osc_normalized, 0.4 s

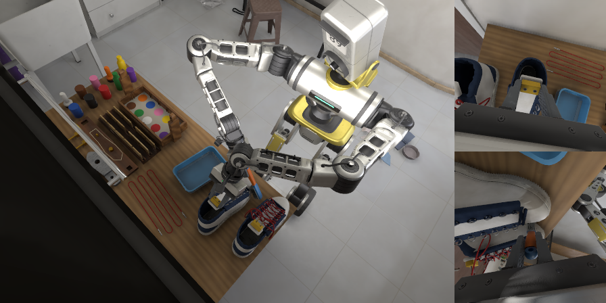R 387 -93 890, 17 60 -78, -89 -25 -39, 21. L 565 -94 962, 45 -5 -89, -11 -99 0, 34. Base. Camera 820 93 1859, -41 -27 -87, -62 78 5

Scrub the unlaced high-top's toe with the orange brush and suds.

[-0.029, -0.094, 0.132, -0.056, -0.011, -0.023, 1.00, 0.000, 0.000, 0.000, 0.000, 0.000, 0.000, 1.00, 0.000, 0.000, 0.000]
